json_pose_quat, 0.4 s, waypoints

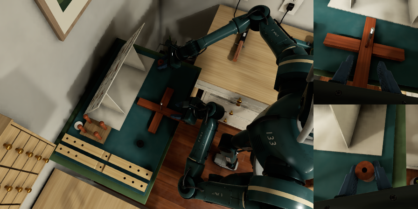R 596 -276 36, 68 19 -71, 28 -96 0, 31. L 437 -41 89, 70 -4 -71, -6 -100 -1, 49. Base. Camera 375 341 1117, 14 -34 -93, -94 -34 -2
{"right": {"position": [0.596, -0.276, 0.036], "rotation": [0.054, -0.916, -0.128, -0.377], "gripper": 0.031}, "left": {"position": [0.437, -0.041, 0.089], "rotation": [0.008, 0.924, -0.031, 0.382], "gripper": 0.049}, "base": [0.000, 0.000, 0.000]}

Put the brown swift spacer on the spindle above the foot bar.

{"right": {"gripper": 0.000}, "left": {"position": [0.435, -0.041, 0.100], "rotation": [0.006, 0.924, -0.032, 0.381]}}
